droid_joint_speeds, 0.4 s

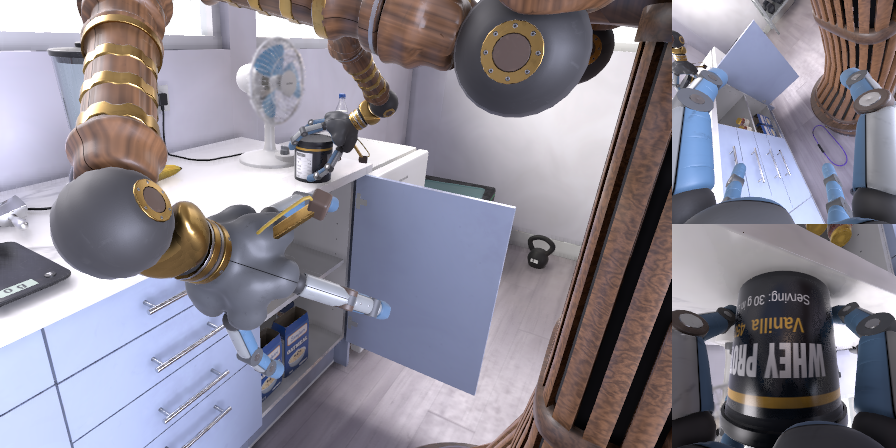R joints -22 101 122 113 141 85 6, 770 -357 984, 74 31 -60, 12 81 57, 128, tips 0 -89 179, 89 2 179, 0 59 178, -60 0 178. L joints 5 105 120 135 -119 -99 -129, 277 341 1036, -1 -82 -57, -100 -1 4, 195, tips 0 110 179, 110 0 179, 0 -110 179, -110 0 179. Torso joints 348. Camera -13 748 1335, 47 -79 -39, -85 -53 5

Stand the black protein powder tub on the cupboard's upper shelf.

[0.00, 0.00, 0.00, 0.00, 0.00, 0.00, 0.00, 0.45, 0.000, 0.015, 0.000, -0.022, -0.008, -0.002, -0.002, -0.019, -0.005, 0.013, 0.000, -0.003, 0.00, 0.00, 0.00, 0.00, 0.00, 0.00, 0.00, 0.00, 0.000, 0.000, 0.000, 0.000, 0.000, 0.000, 0.000, 0.000, 0.000, 0.000, 0.000, 0.000, 0.000]
